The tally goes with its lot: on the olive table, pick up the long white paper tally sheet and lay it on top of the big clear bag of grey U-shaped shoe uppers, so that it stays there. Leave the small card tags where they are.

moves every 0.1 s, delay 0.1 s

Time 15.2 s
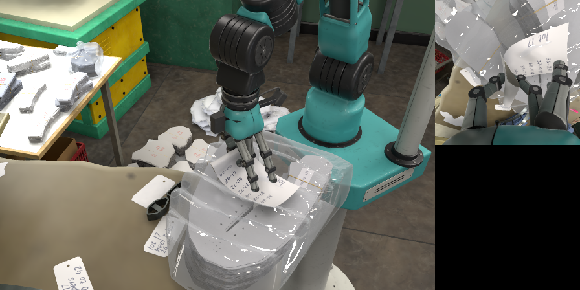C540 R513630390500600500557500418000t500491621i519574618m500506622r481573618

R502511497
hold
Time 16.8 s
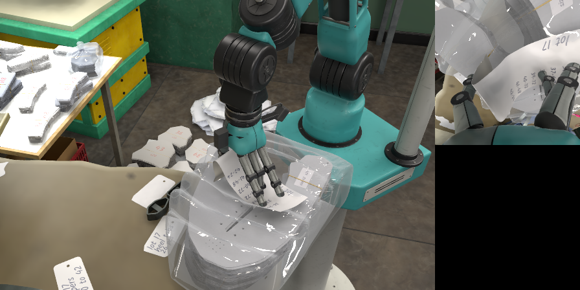C540 R514634389500600500557500418100t500442622i519586609m500557623r481587608

hold
hold
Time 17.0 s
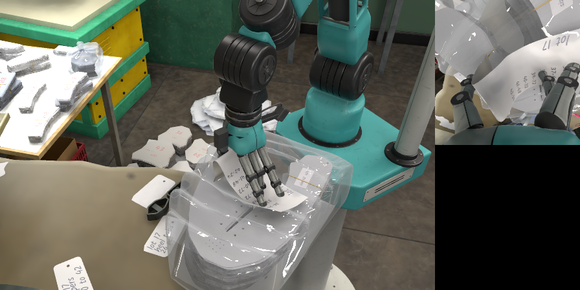C540 R514634389500600500557500418101t500441622i519586609m500557623r481587608

R500496500
R500489500
R500480500
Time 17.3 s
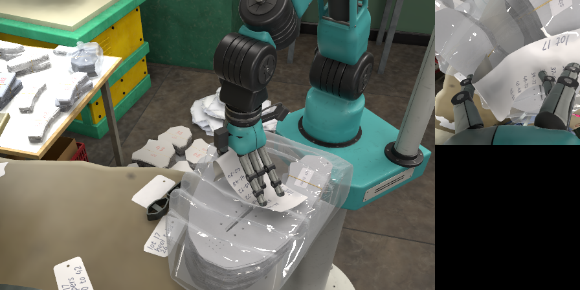C540 R514633389500600500557500418101t500441622i519586609m500557623r481587608

R501472500
R501465500
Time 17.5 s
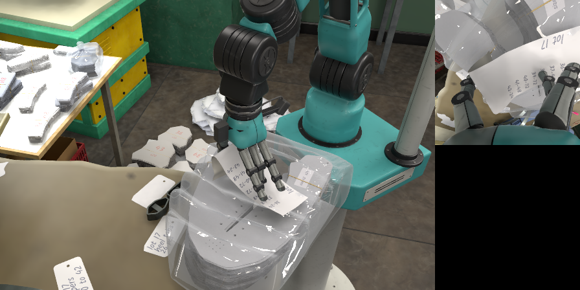C540 R514629389500600500557500418101t500441622i519586609m500557623r481587608

R500458500
R500456500
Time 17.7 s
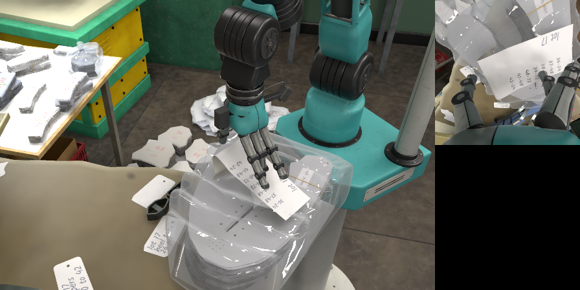C540 R514621389500600500557500418101t500441622i519586609m500557623r481587608

R501460500
R501467500
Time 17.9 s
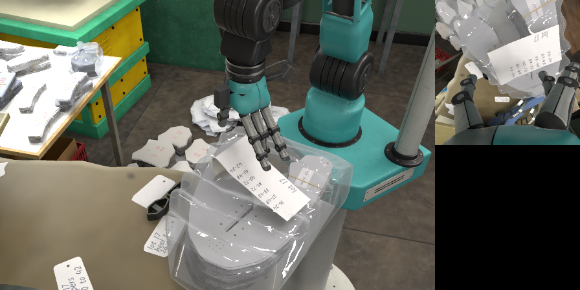C540 R514611389500600500557500418101t500441622i519586609m500557623r481587608

R500473500
R500483500
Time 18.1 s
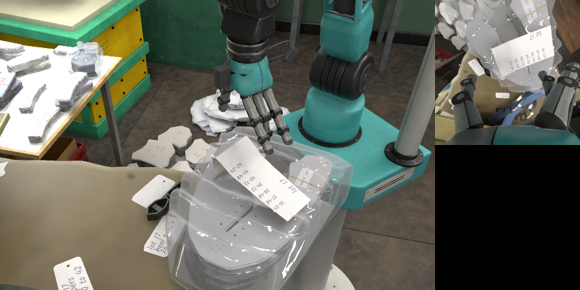C540 R514604389500600500557500418101t500441622i519586609m500557623r481587608

R500493500
hold
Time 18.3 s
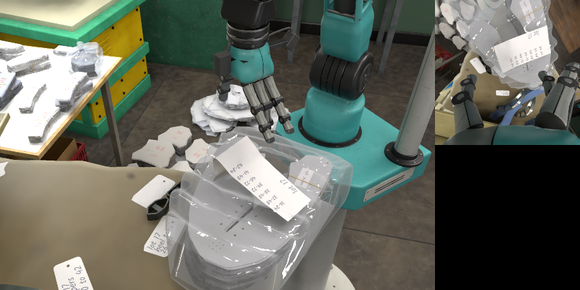C540 R514599389500600500557500418101t500441622i519586609m500557623r481587608

hold
hold
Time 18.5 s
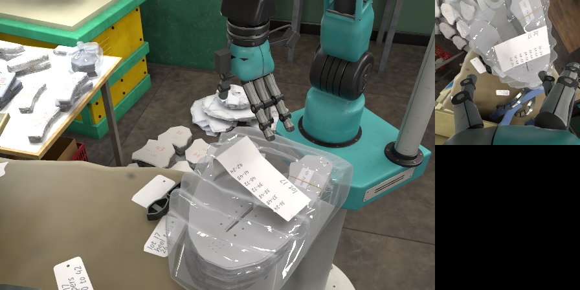C540 R514599389500600500557500418101t500441622i519586609m500557623r481587608

hold
hold
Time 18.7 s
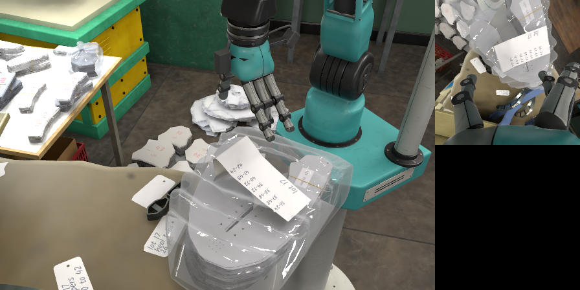C540 R514599389500600500557500418101t500441622i519586609m500557623r481587608

hold
hold
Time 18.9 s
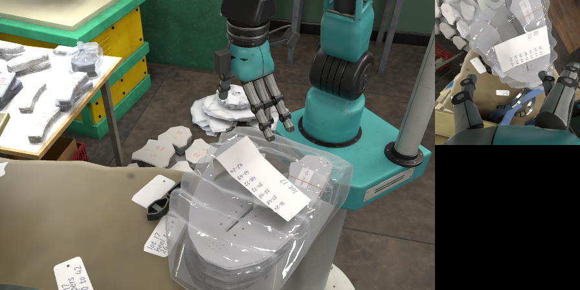C540 R514599389500600500557500418101t500441622i519586609m500557623r481587608

hold
hold
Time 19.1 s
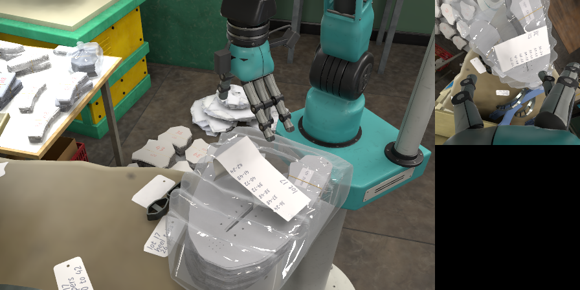C540 R514599389500600500557500418101t500441622i519586609m500557623r481587608

done
